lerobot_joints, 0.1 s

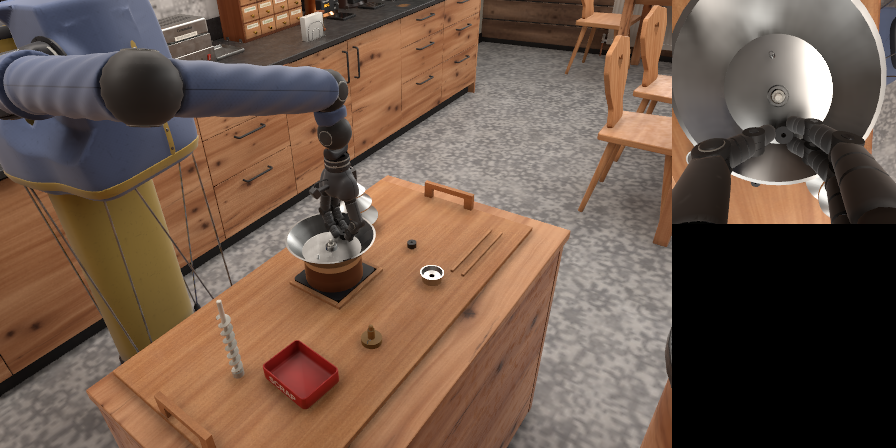R joints 100 12 -110 101 -71 6 18, 707 77 132, 0 0 -100, -94 35 0, 13, tips 0 -22 176, 15 12 177, -15 15 178. Torso joints 716. Base. Camera 1296 -820 863, -47 69 -55, 85 51 -8
{"j1.pos": 100.0, "j2.pos": 12.3, "j3.pos": -109.7, "j4.pos": 100.5, "j5.pos": -71.1, "j6.pos": 6.1, "j7.pos": 18.0, "grip.pos": 9, "thumb_x.pos": 0.0, "thumb_y.pos": -22.1, "thumb_z.pos": 176.1, "index_x.pos": 15.2, "index_y.pos": 12.0, "index_z.pos": 177.2, "middle_x.pos": -15.2, "middle_y.pos": 15.0, "middle_z.pos": 177.8, "t1.pos": 716.1, "forward.pos": 0.0, "left.pos": 0.0, "turn_left.pos": 0.0}

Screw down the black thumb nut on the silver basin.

{"j1.pos": 101.2, "j2.pos": 12.0, "j3.pos": -111.0, "j4.pos": 100.8, "j5.pos": -69.8, "j6.pos": 6.9, "j7.pos": 18.7, "grip.pos": 0, "thumb_x.pos": 0.0, "thumb_y.pos": -20.1, "thumb_z.pos": 176.1, "index_x.pos": 15.2, "index_y.pos": 11.0, "index_z.pos": 177.2, "middle_x.pos": -15.2, "middle_y.pos": 14.0, "middle_z.pos": 177.8, "t1.pos": 715.6, "forward.pos": 0.0, "left.pos": 0.0, "turn_left.pos": 0.0}
